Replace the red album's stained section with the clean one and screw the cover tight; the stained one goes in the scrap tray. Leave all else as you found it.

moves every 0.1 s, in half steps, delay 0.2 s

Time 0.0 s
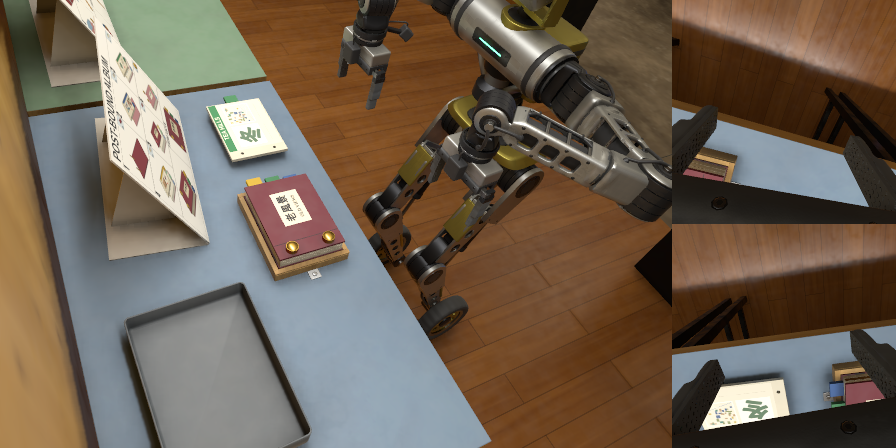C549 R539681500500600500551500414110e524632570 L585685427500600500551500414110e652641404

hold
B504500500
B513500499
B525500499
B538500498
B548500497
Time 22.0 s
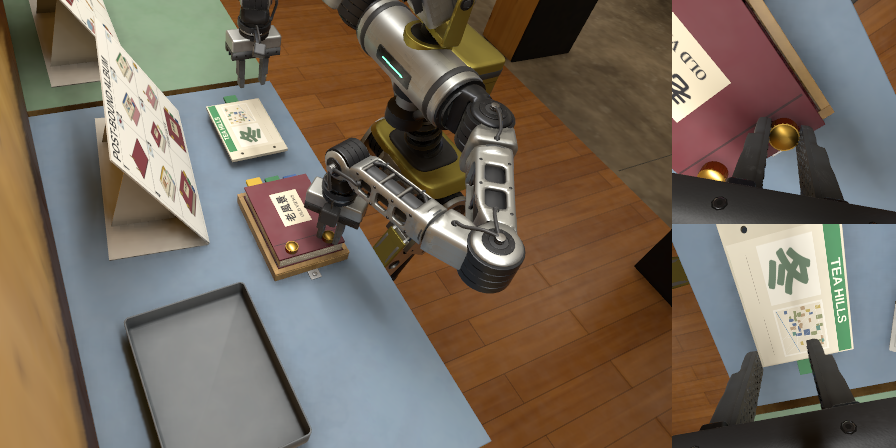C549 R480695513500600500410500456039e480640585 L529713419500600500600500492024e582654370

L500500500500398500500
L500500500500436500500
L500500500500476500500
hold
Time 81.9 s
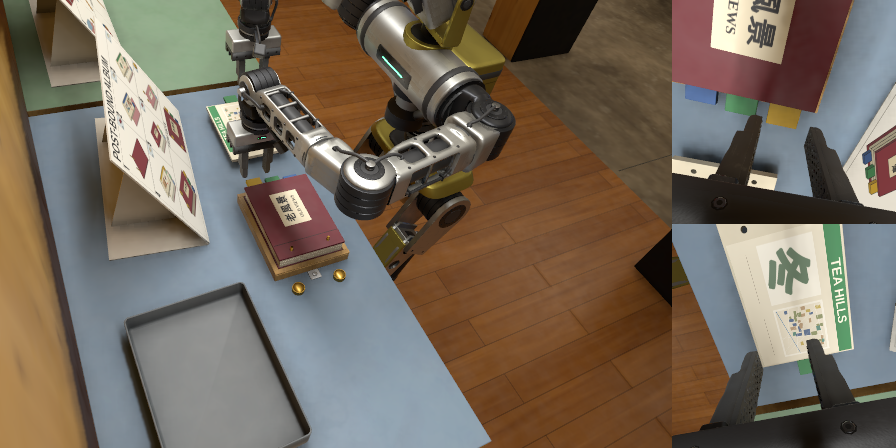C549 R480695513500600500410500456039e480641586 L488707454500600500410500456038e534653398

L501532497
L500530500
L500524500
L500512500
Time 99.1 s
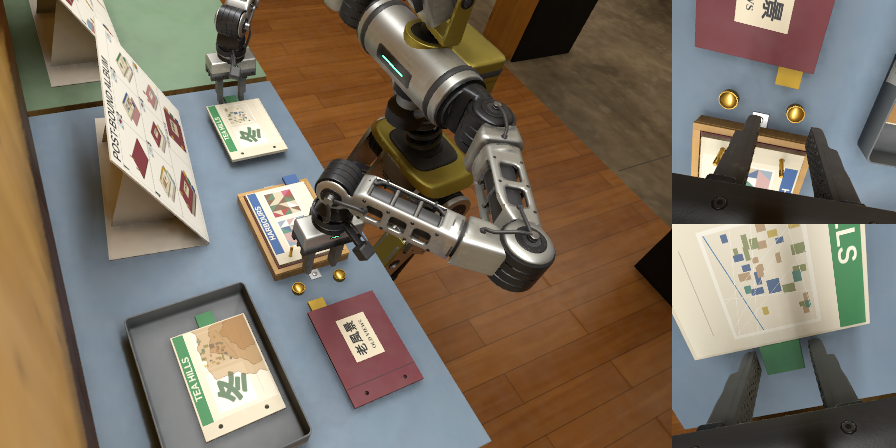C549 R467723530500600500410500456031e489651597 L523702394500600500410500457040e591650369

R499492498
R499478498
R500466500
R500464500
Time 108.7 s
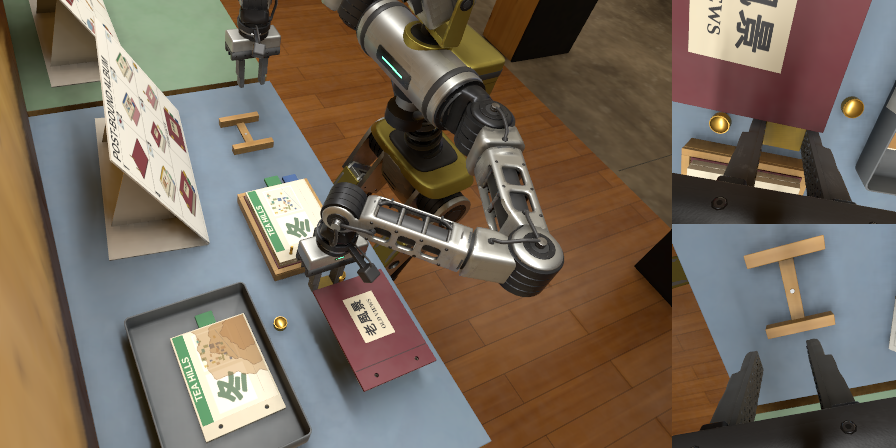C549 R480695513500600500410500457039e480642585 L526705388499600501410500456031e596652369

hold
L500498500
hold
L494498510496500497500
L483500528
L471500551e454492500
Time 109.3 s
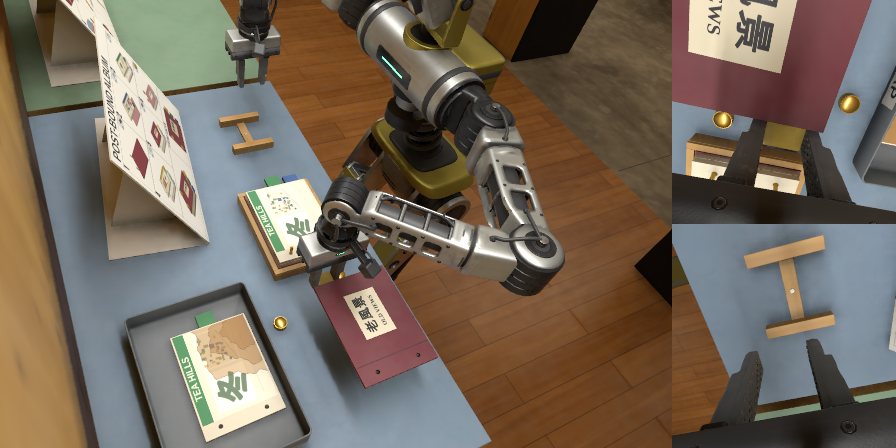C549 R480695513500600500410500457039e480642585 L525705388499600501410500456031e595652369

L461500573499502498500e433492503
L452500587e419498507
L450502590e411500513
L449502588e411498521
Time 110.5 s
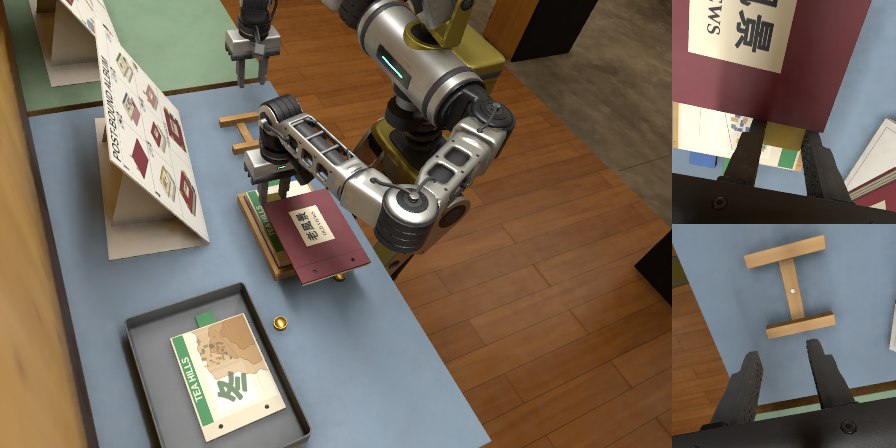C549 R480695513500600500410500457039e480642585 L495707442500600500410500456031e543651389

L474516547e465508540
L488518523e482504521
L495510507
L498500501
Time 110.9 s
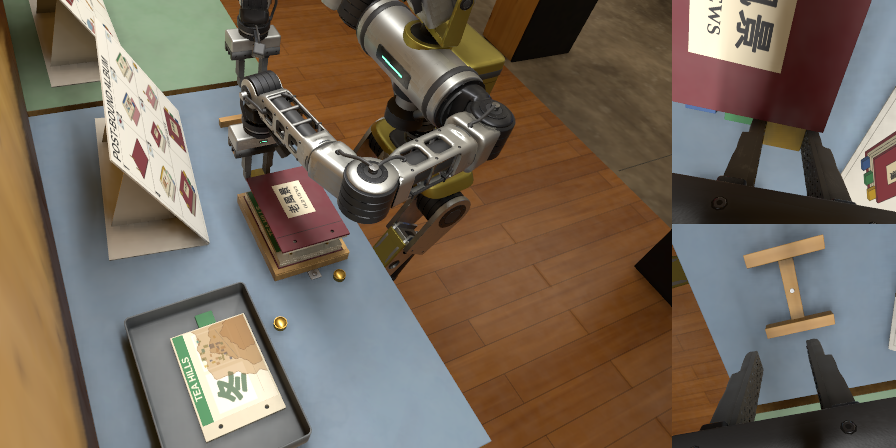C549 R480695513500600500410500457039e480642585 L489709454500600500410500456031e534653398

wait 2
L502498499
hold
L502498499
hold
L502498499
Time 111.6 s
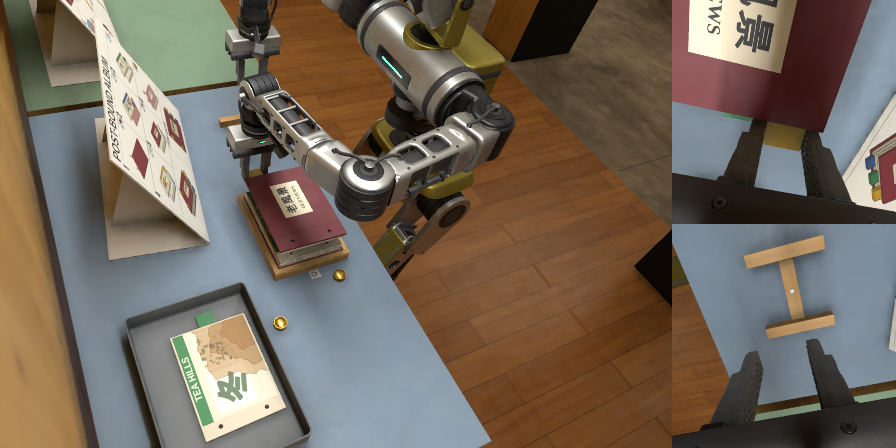C549 R480695513500600500410500457039e480642585 L488710454500600500410500456031e534653398

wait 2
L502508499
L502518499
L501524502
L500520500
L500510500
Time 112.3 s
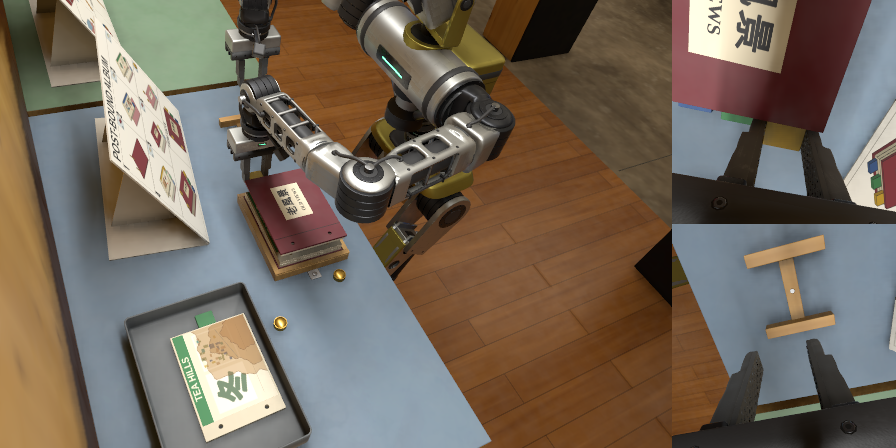C549 R480695513500600500410500457039e480642585 L489713454500600500410500456031e534655398

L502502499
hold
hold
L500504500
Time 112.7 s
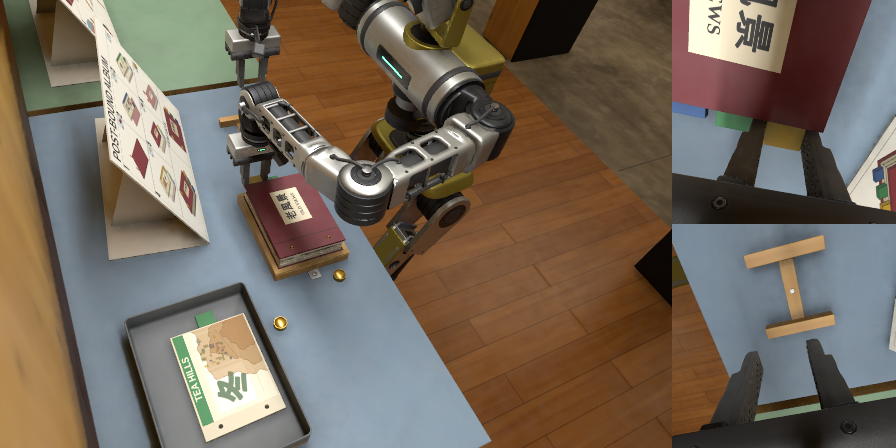C549 R480695513500600500410500457039e480642585 L489715454500600500410500456031e534655398

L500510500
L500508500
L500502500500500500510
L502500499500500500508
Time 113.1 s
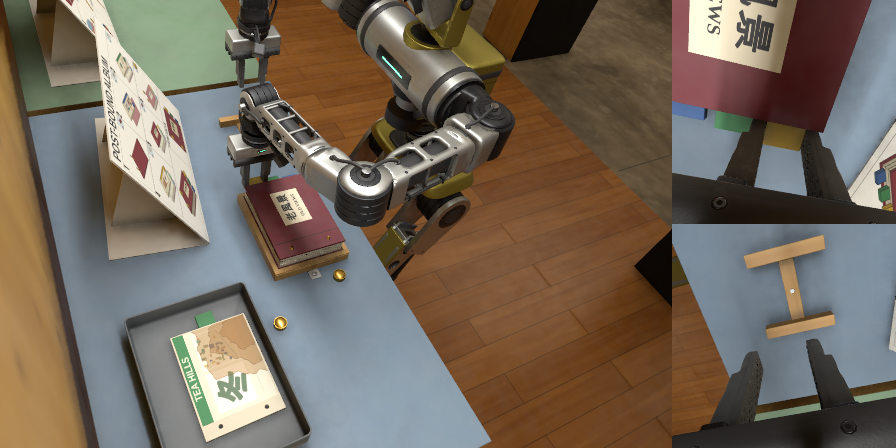C549 R480695513500600500410500457039e480642585 L489717454500600500410500456031e534656398

hold
hold
L500496500
L500478500
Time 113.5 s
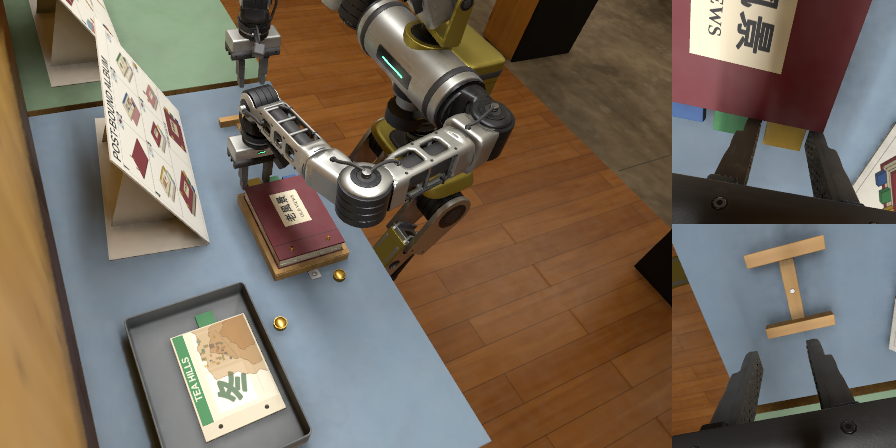C549 R480695513500600500410500457039e480642585 L489717454500600500410500456039e534656398

L503460494
L518460462
L535472428
L544486406
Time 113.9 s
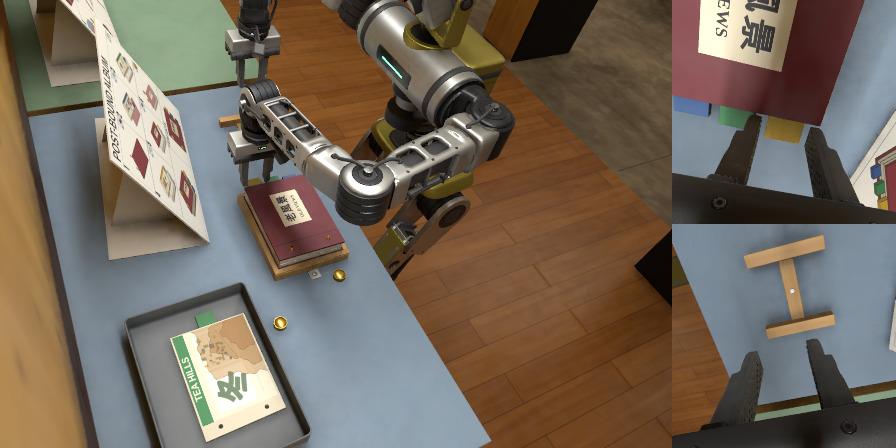C549 R480695513500600500410500457039e480642585 L489711453500600500410500457039e537653395

L546494403e578490435
L547500400
L549500399
L549502399
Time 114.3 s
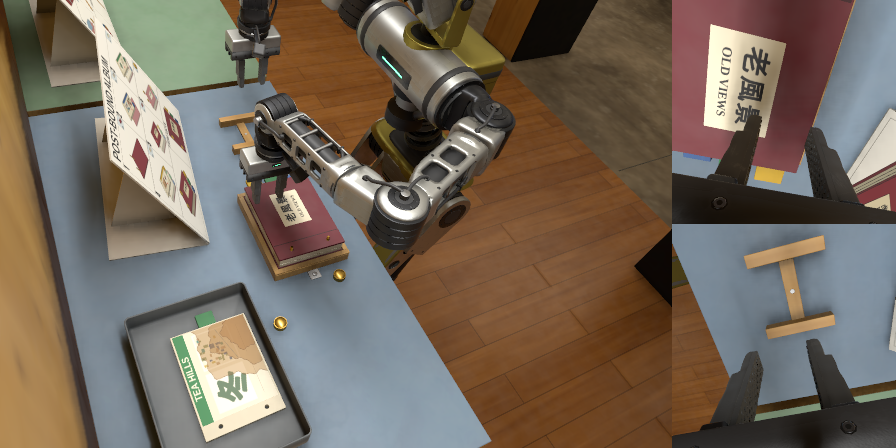C549 R480695513500600500410500457039e480642585 L500708430499600500410499456039e554652381

L547500400
L546500403
L545500408
L535500428
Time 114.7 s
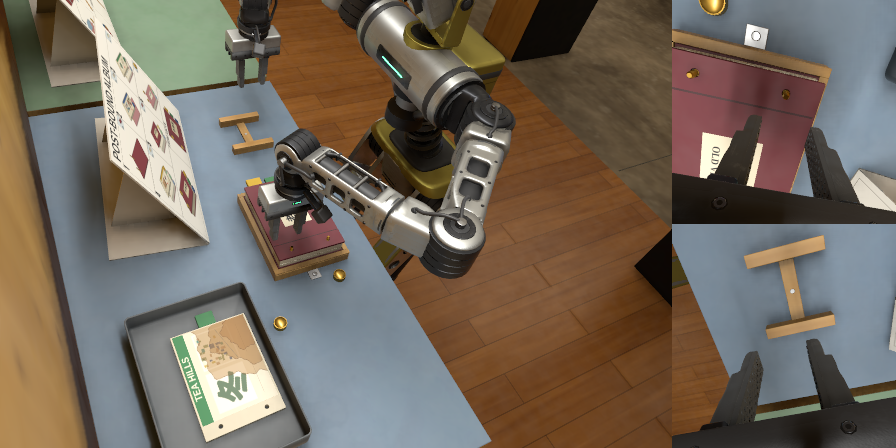C549 R480695513500600500410500457039e480642585 L509708410499600500410500456039e574653372

L523500451
L511500475
Le505494497
L500500500
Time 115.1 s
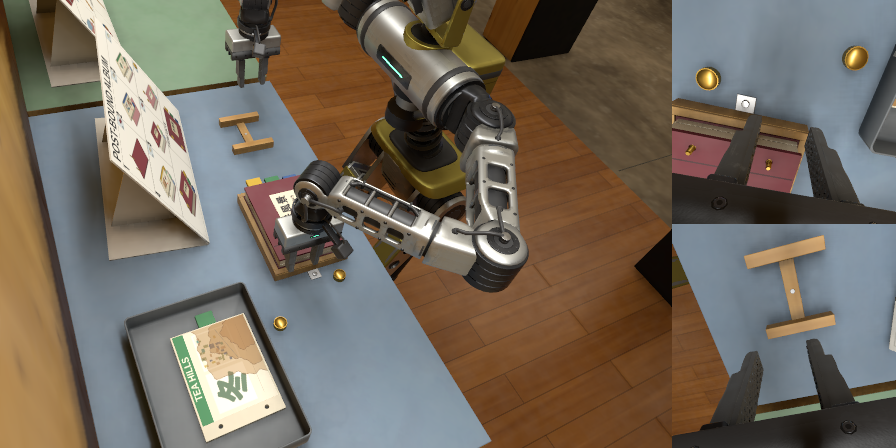C549 R480695513500600500410500457039e480642585 L516708396500600500410500456039e584653370

hold
hold
hold
hold
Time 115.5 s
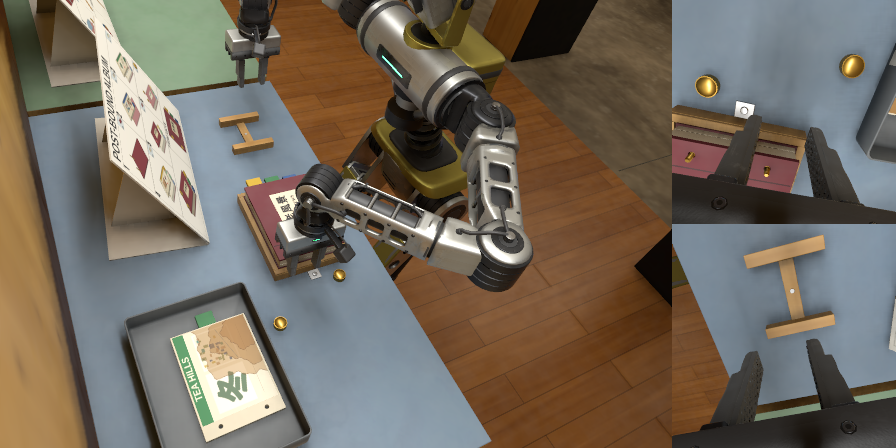C549 R480695513500600500410500457039e480642585 L516708396500600500410500456039e584652370

L498500501
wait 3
L493500479
L483500454500500500496
L475500431
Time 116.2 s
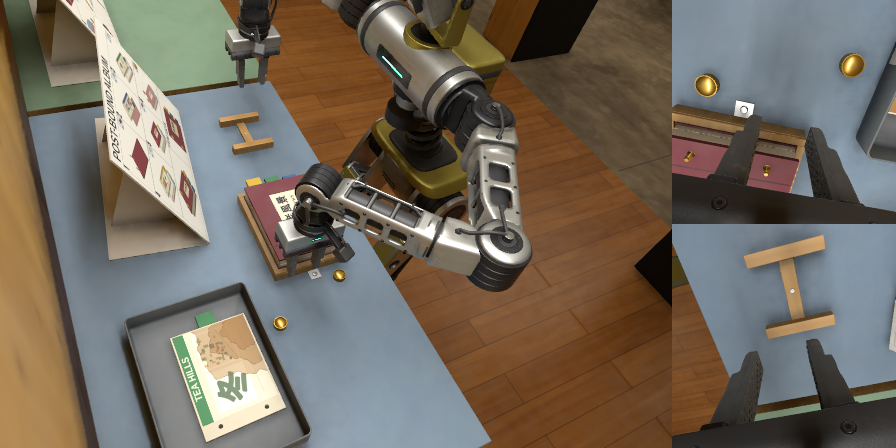C549 R480695513500600500410500457039e480642585 L516708396500600500410500457039e583652370

L468500419
L473500428
L480500449
L490500474
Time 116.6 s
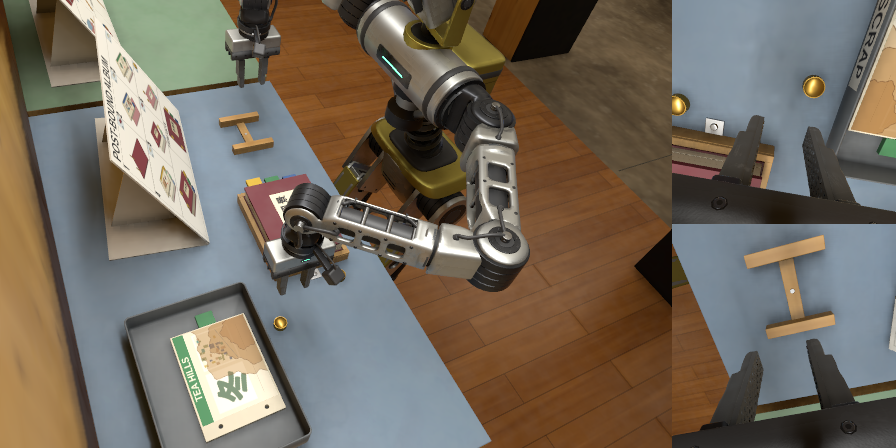C549 R480695513500600500410500457039e480642585 L510708379500600500410500456035e581653370

hold
hold
hold
L500518500
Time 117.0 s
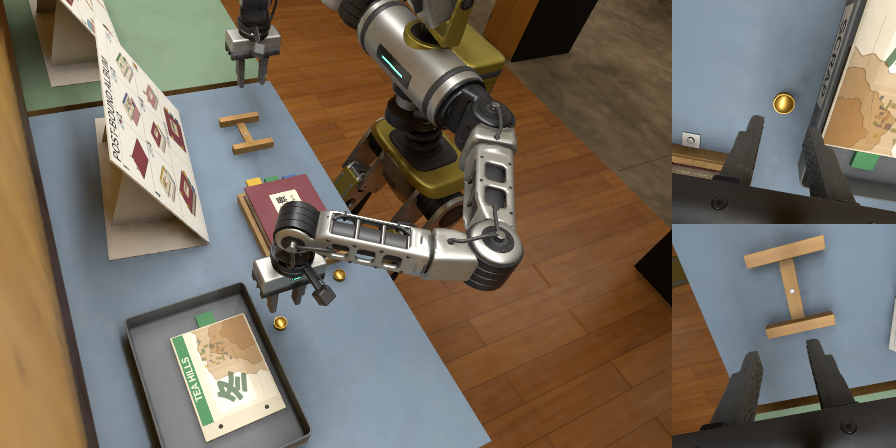C549 R480695513500600500410500457039e480642585 L508708376500600500410500457035e580653370

L500536500
L500550500e496508500
L500552500e494510501
L500548500
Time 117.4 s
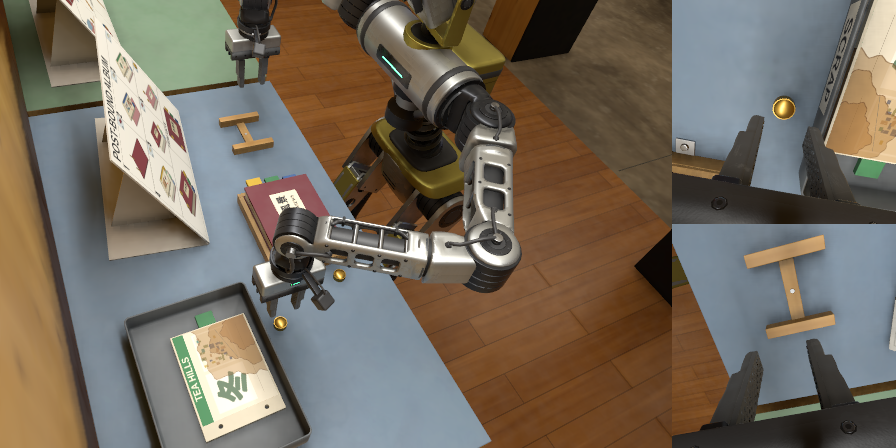C549 R480695513500600500410500457039e480642585 L508715376500600500410500456035e580654371

L500544500
L500538500
L500532500
L498518501
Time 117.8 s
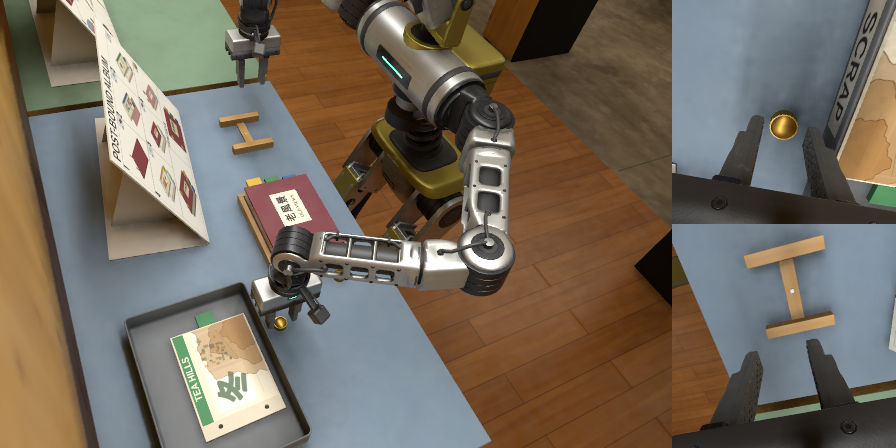C549 R480695513500600500410500457039e480642585 L508725376500600500410500456035e579658371

L500506500
L500500500
L500500500500500500481
hold
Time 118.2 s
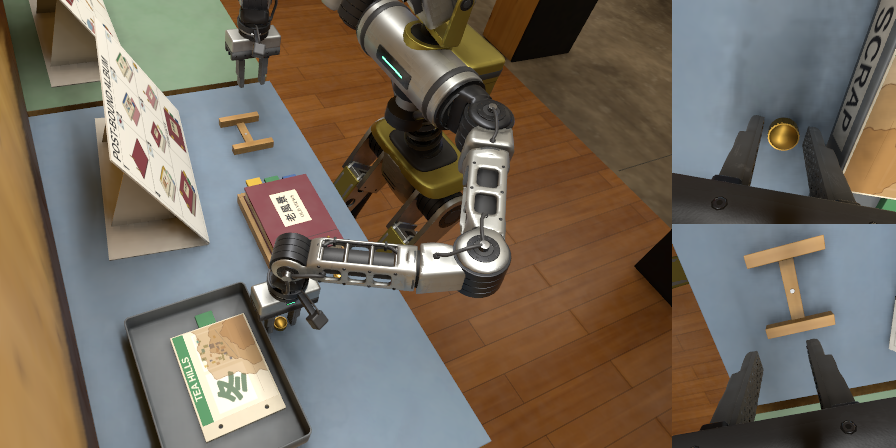C549 R480695513500600500410500457039e480642585 L508727376500600500410500456035e579659371

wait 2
L500496500
L500478500
L500456500
L500436500
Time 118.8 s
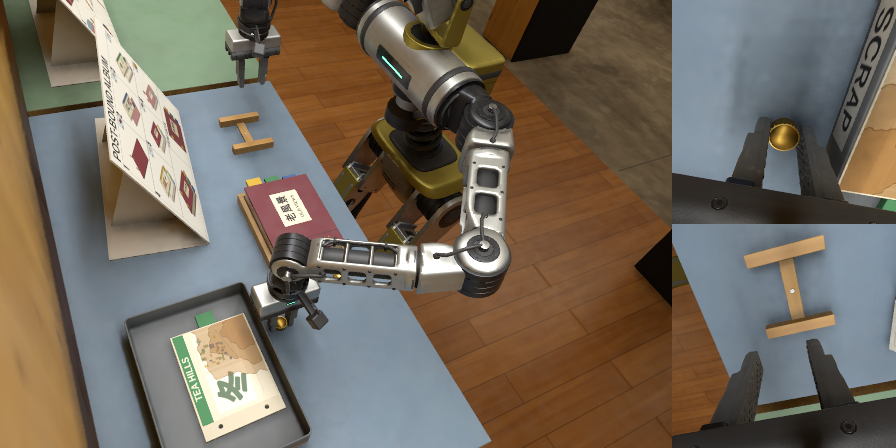C549 R480695513500600500410500457039e480642585 L508725376500600500410500456024e579658371

L500424504
L503434533
L506454563
L506476588e487488501
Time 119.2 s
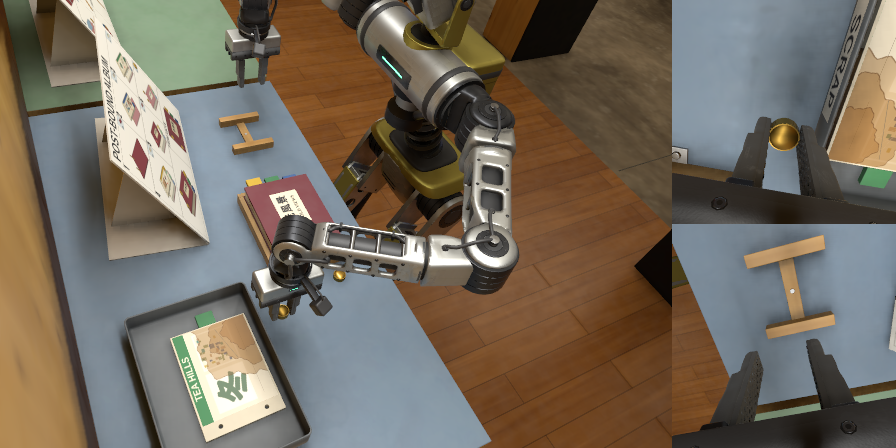C549 R480695513500600500410500457039e480642585 L508712377500600500410500456024e580654370

L507494602e479492503
L506500604e474498508
L506502596e469500506
L505508570e473502506
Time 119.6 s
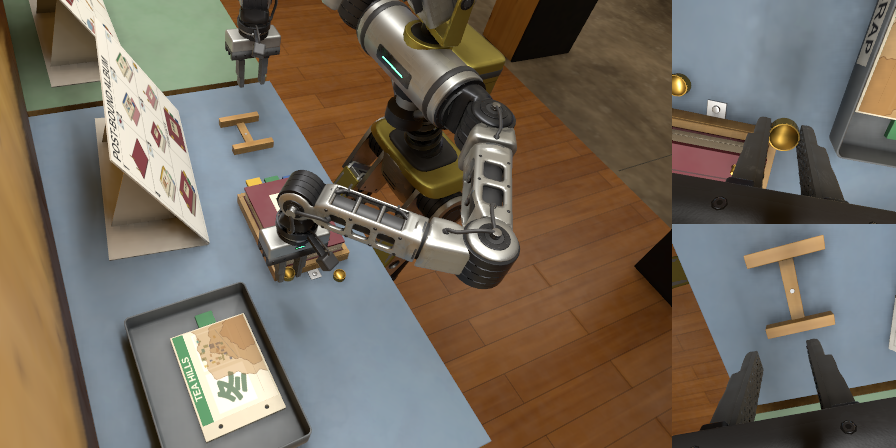C549 R480695513500600500410500457039e480642585 L510708397500600499410500456024e576652371

L504512544
L502510520
hold
hold
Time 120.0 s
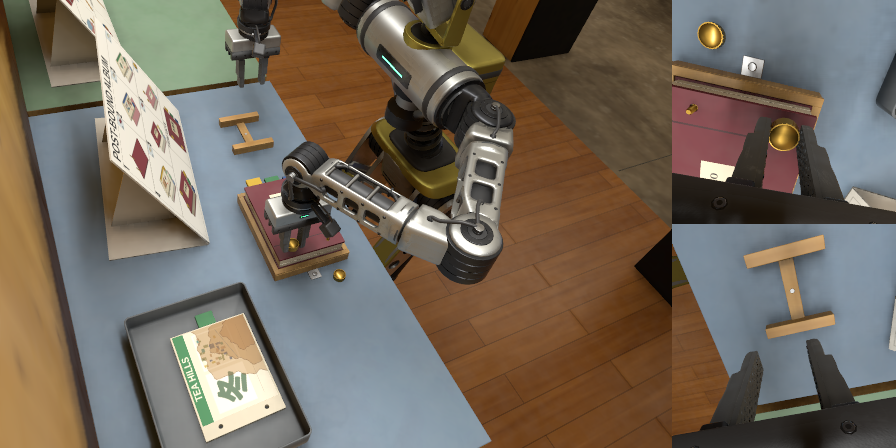C549 R480695513500600500410500457039e480642585 L511710410500600500410500456024e572653372

hold
L500510500
L500518500
L500514500
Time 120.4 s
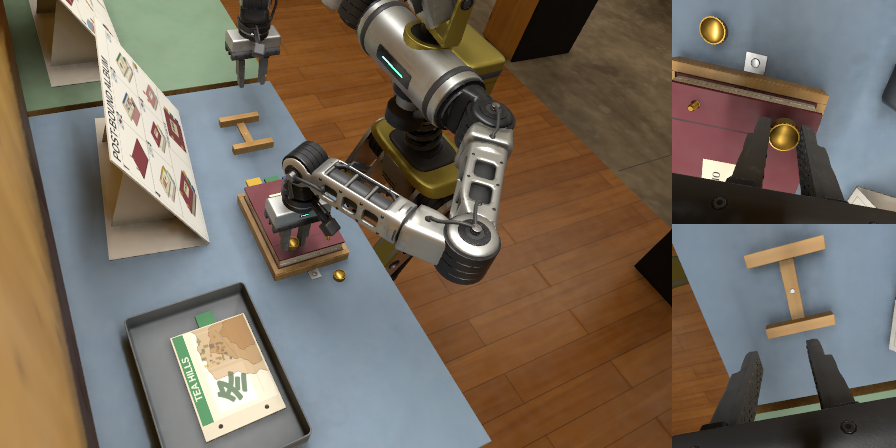C549 R480695513500600500410500457039e480642585 L511711410500600500410500456024e572653372

hold
hold
L500502500500544500500
L500502500500590500500
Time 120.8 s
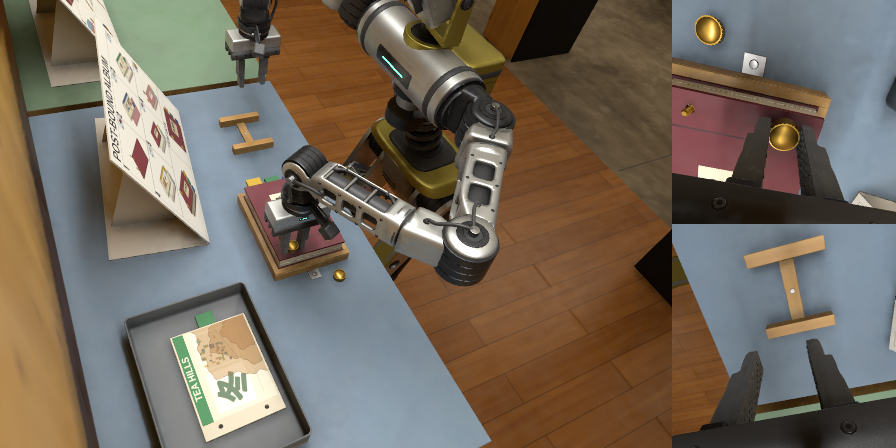C549 R480695513500600500410500457039e480642585 L511712410500600500408500460024e572654372

L500502500500606500500e502498499
L500502500500606500500
L500502500500606500500
L500502500500606500500
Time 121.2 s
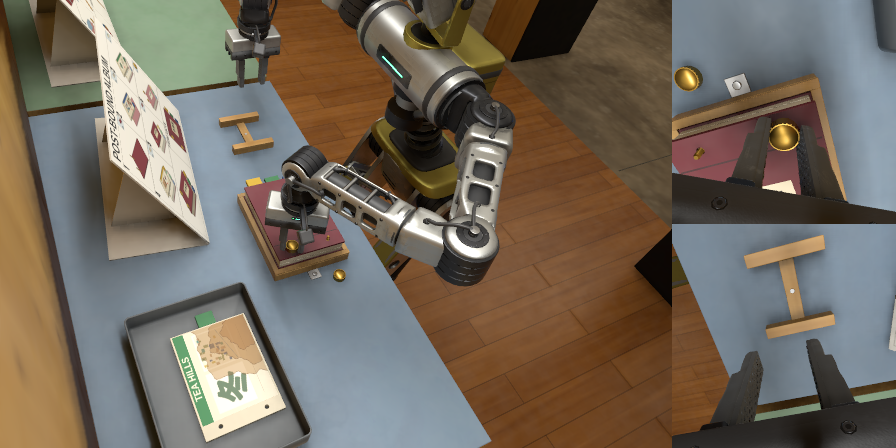C549 R480695513500600500410500457039e480641585 L511712410500600500404500527024e572654372

L500502500500608500500e497494499
Re501498497 L500502500500608500500
L500502500500606500500
L500502500500606500500
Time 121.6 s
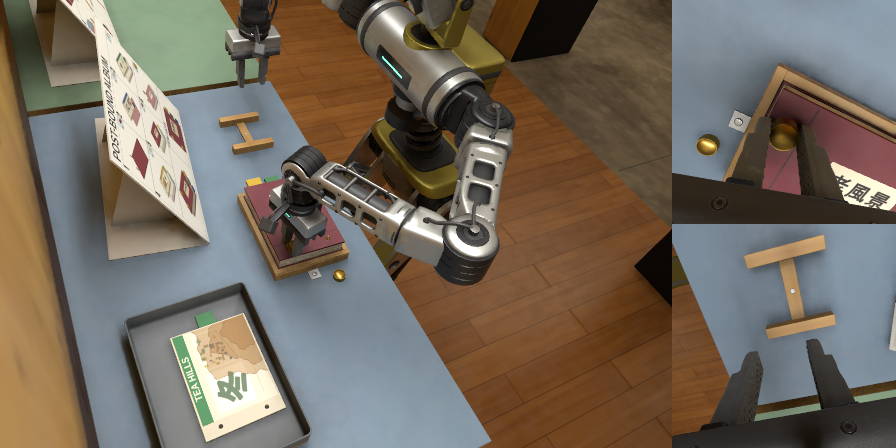C549 R480695513500600500410500457039e480642585 L511712410500600500462500593024e572653372

L500502500500608500500
L500502500500600500500
L500502500500562500500
L500502500500522500500
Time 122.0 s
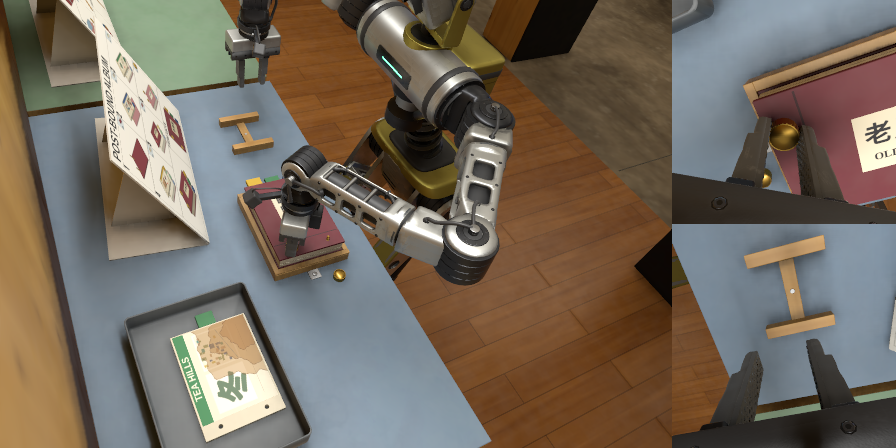C549 R480695513500600500410500457039e480641585 L511712410500600500529500596024e572654372

hold
hold
L500502500500500500512
hold
hold
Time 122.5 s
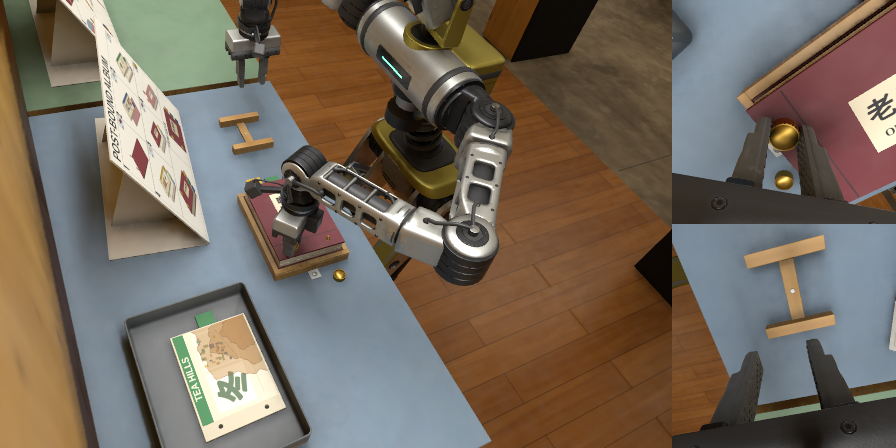C549 R480695513500600500410500457039e480641585 L511712410500600500539500592024e572654372

hold
L500498500500474500500
L500498500500430500500e499492498
L500500500500400500500
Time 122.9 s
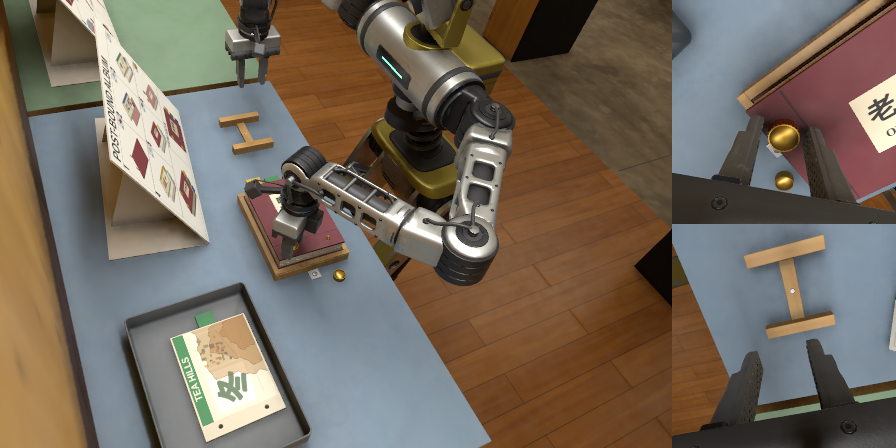C549 R480695513500600500410500457039e480641585 L511713410500600500537500593036e572654372

L500500500500392500500
L500500500500390500500
L499500498500390500500
L500500500500390500500e502498499
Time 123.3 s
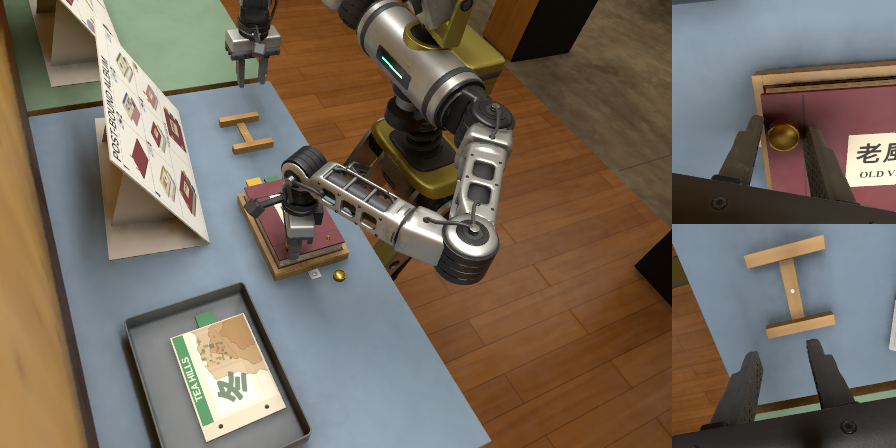C549 R480695513500600500410500457039e480641585 L511713410500600500456500590036e572654372

L502500499500390500500
L500500500500390500500
L500500500500390500500
L500500500500390500500e498498501
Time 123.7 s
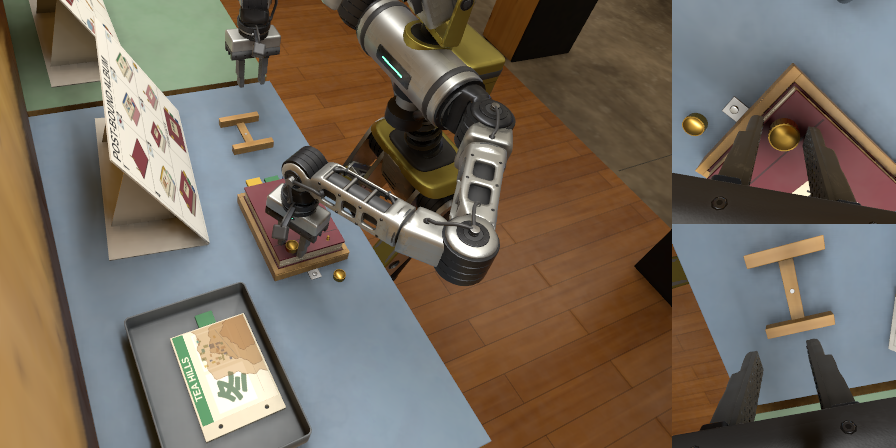C549 R480695513500600500410500457039e480641585 L511712410500600500407500538036e572654372

L500500500500390500500
L500500500500390500500
Re502500499 L500500500500390500500e498498501
L500500500500390500500
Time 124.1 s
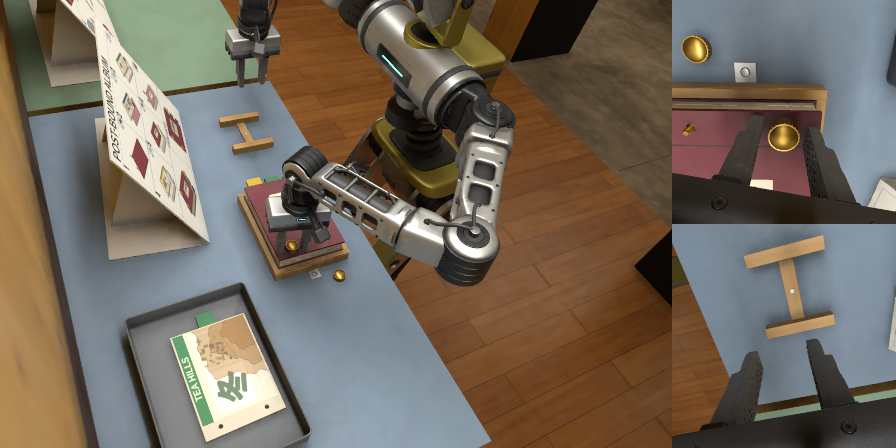C549 R480695513500600500410500457039e480641585 L511713410500600500410500457036e572654372

L500500500502390499500
L500500500502390499500
L500500500500390500500e500500500
L500500500500390500500
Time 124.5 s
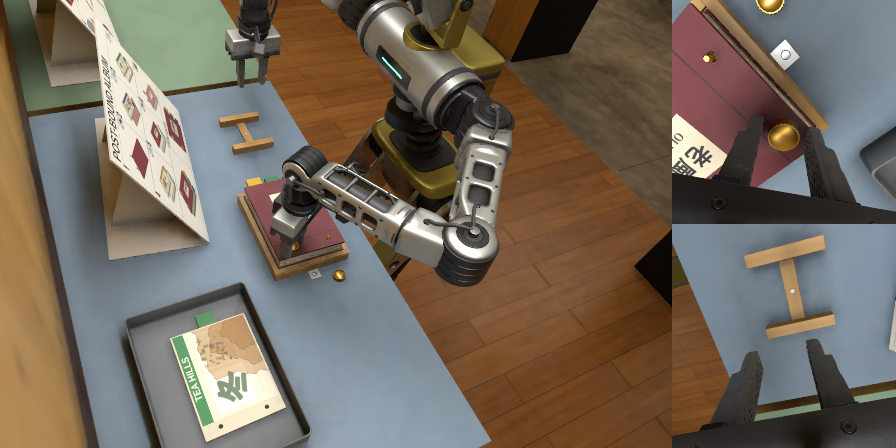C549 R480695513500600500410500457039e480641585 L511712410500600500471500404036e572655372

L500500500500390500500
L500500500500390500500e502500499
L500500500500390500500
L500500500500390500500
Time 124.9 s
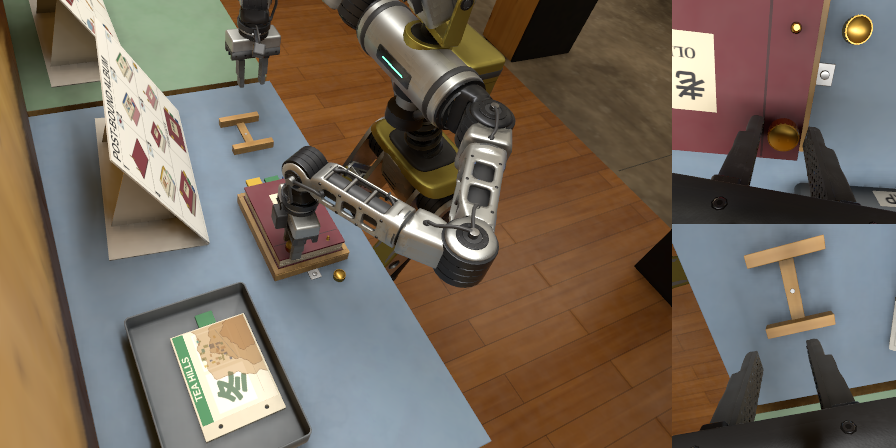C549 R480695513500600500410500457039e480640585 L511713410500600500551500414036e572655372

L500500500500390500500e502500499
Re499508498 L500500500500390500500
L500500500500390500500e502500499
L500500500500390500500
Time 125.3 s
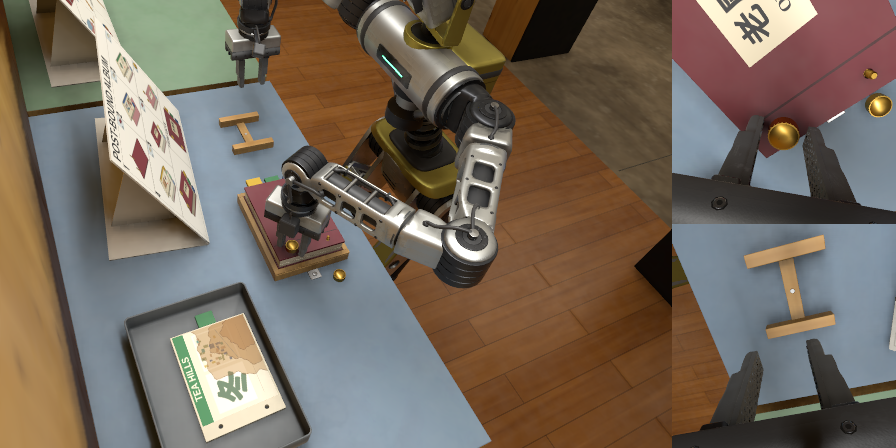C549 R480695513500600500410500457039e480641585 L511712410500600500599500490036e572655372

L500500500500390500500
L500500500500414500500e502500499
L500498500500458500500
hold
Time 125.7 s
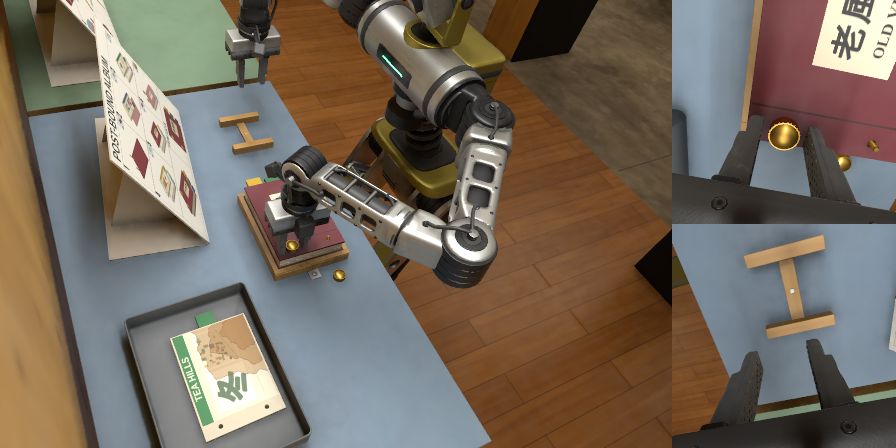C549 R480695513500600500410500457039e480641585 L511713410500600500583500556036e572656372

hold
hold
L500500500500500500480
hold
hold
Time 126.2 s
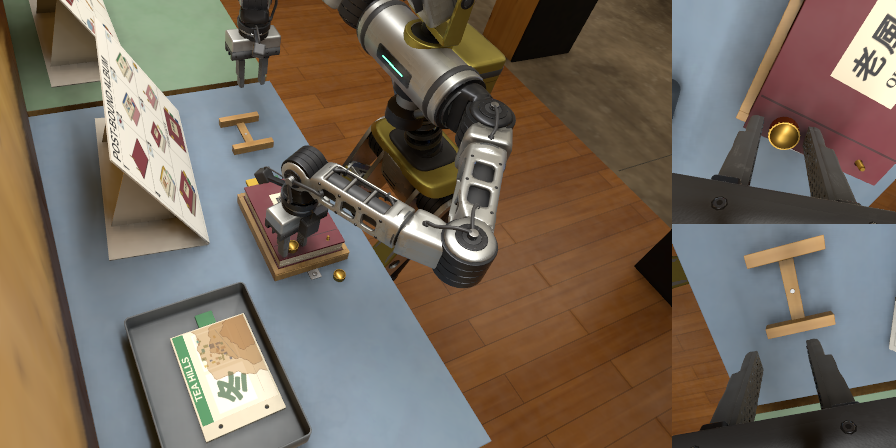C549 R480695513500600500410500457039e480641585 L511712410500600500576500565036e572655372

hold
L500500500500526500500
L500500500500570500500
L500500500500598500500
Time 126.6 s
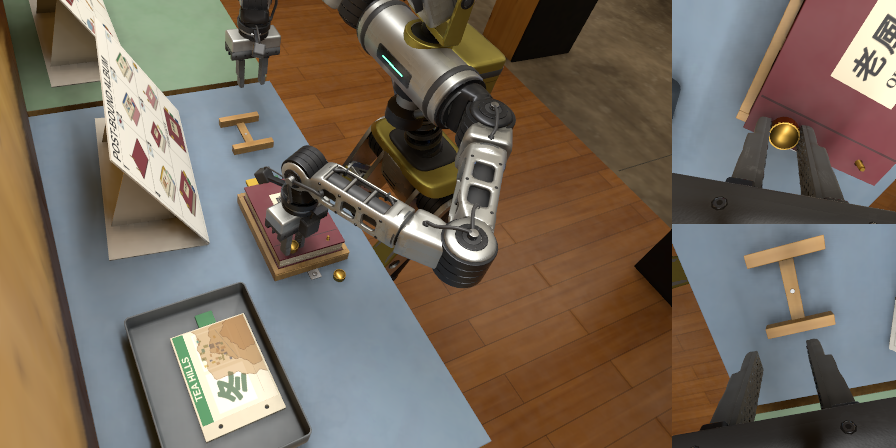C549 R480695513500600500410500457039e480641585 L511712410500600500578500563024e572655372

L500500500500608500500e500496500
L500500500500610500500
L500500500500610500500
L500500500500610500500e502498499
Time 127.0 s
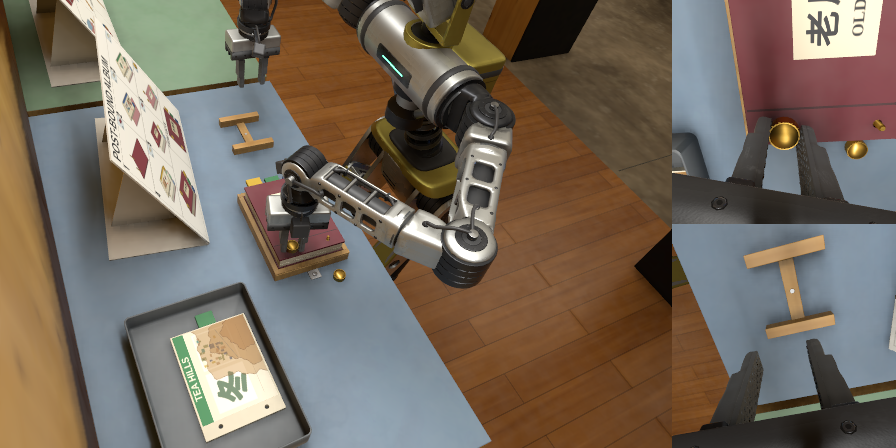C549 R480695513500600500410500457039e480640585 L511712410500600500600500495024e572655372

L500500500500610500500
L500500500500610500500
L500500500500610500500e499492498
L500500500500610500500
